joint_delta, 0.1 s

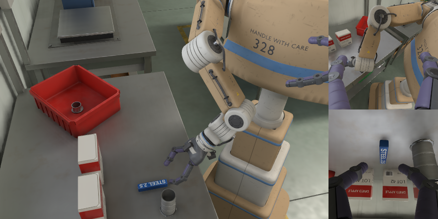R joints 86 -16 -134 71 -80 -20 141, 461 -177 71, 48 -47 -74, 71 71 0, 54, tips 0 -36 146, 0 35 147. L joints 115 56 -86 121 -27 41 -153, 298 72 494, -12 -90 -42, -97 2 25, 126, tips 0 75 146, 0 -74 147. Torso joints 620. Camera 939 106 860, -62 -40 -68, -54 84 0

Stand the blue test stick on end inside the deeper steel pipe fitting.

R457501486439529481459501i500500500 L500500500499500500500500
